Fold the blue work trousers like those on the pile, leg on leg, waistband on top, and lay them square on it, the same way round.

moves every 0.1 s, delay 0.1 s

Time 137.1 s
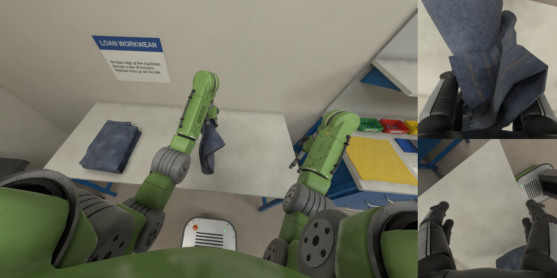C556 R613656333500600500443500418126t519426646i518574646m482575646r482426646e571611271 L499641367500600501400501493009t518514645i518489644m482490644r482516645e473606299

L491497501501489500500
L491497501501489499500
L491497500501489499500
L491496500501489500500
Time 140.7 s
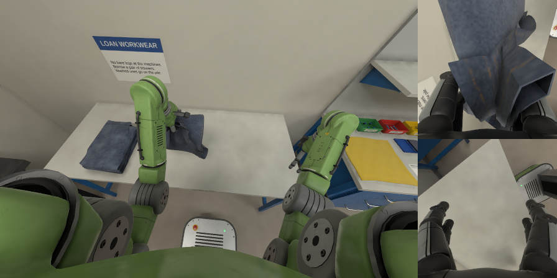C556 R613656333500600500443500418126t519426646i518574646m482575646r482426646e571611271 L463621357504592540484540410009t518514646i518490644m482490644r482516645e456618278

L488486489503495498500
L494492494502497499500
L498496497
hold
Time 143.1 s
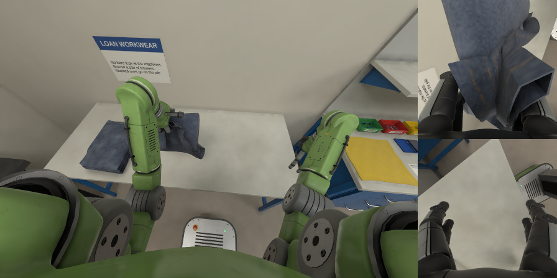C556 R613656334500600500443500418126t519426646i518574646m482575646r482426646e571611271 L459617354503590543489543411009t518514646i518490644m482490644r482515645e455617274

B496516500
B494524500
B493532500
B491539500
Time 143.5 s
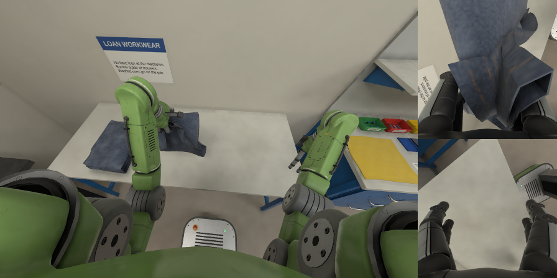C556 R612657333500600500443500418126t519426646i518574646m482575646r482426646e570611271 L458617354503590543489543411009t518514646i518490644m482490644r482516645e454617274

B490545500
B488550500
B488555499
B486560499
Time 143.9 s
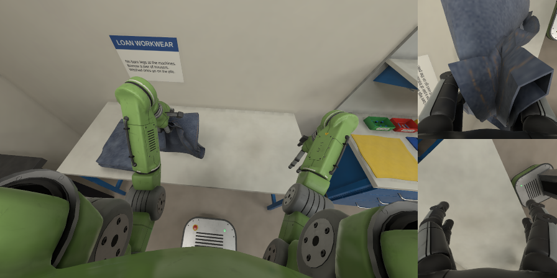C556 R613656333500600500443500418126t519426646i518574646m482575646r482426646e573611271 L459617354503590543489543411009t518514646i518490644m482490644r482515645e457617274

B486563500
B485566500
B484568500
B484570500
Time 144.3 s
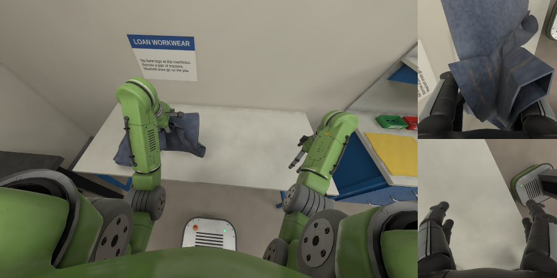C556 R613657333500600500443500418126t519426646i518574646m482575646r482426646e574611271 L459617354503590543489543411009t518514646i518490644m482490644r482515645e458617274

B484570500
B485569499
B484567499
B485564500
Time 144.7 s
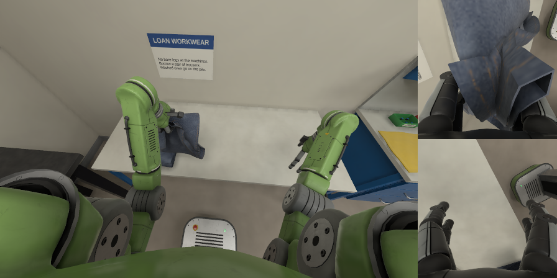C556 R614656334500600500443500418126t519426646i518574646m482575646r482426646e575611272 L459617354503590543489543411009t518514646i518490644m482490644r482515645e459617275

B486561500
B487558500
B488553500
B489547500
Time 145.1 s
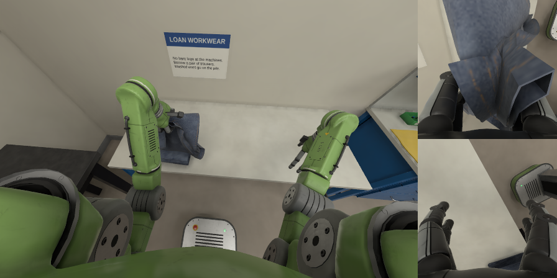C556 R614656334500600500443500418126t519426646i518574646m482575646r482426646e572611271 L459617354503590543489543411009t518514646i518490644m482490644r482515645e456617274

B491541500
B492534500
B494528500
B496520499
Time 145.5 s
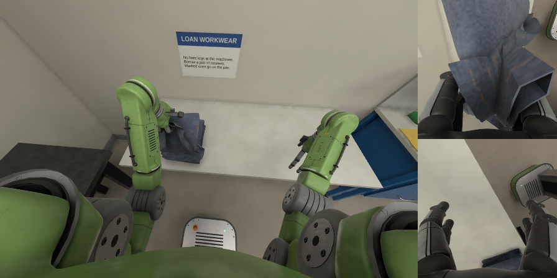C556 R614656334501600500443500418126t519426646i518574646m482575646r482426646e574611271 L460617354504590543489543411009t518514646i518490644m482490644r482515645e458617274

B497512500
hold
hold
hold
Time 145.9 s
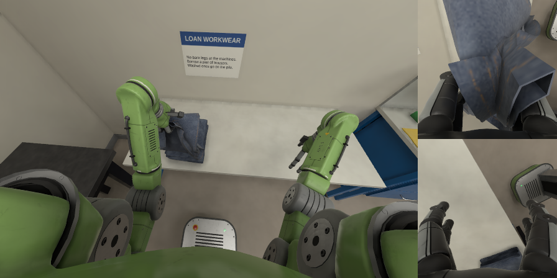C556 R614656334501600500443500418126t519426646i518574646m482575646r482426646e572611271 L460617354503590543489543411009t518514646i518490644m482490644r482515645e456617274

hold
hold
L497498498
hold
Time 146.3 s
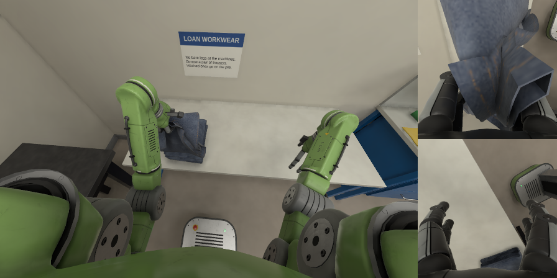C556 R613657334500600500443500418126t519426646i518574646m482575646r482426646e570611271 L459617354503590543489543411009t518514646i518490644m482490644r482515645e454617274

hold
hold
hold
hold
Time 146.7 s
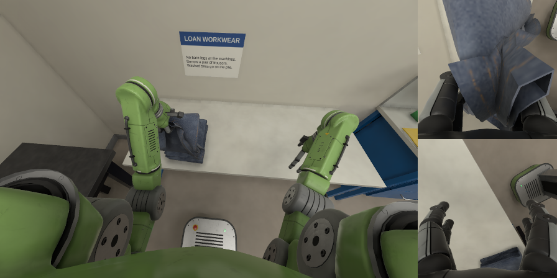C556 R613656334500600500443500418126t519426646i518574646m482575646r482426646e571611271 L459617354503590543489543411009t518514646i518490644m482490644r482515645e455617274

hold
hold
hold
hold
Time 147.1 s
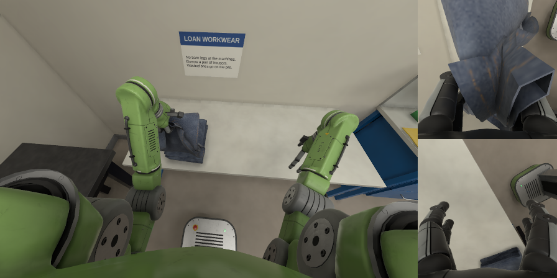C556 R613656334500600500443500418126t519426646i518574646m482575646r482426646e571611271 L459617354503590543489543411009t518514646i518490644m482490644r482515645e455617274

hold
hold
hold
hold
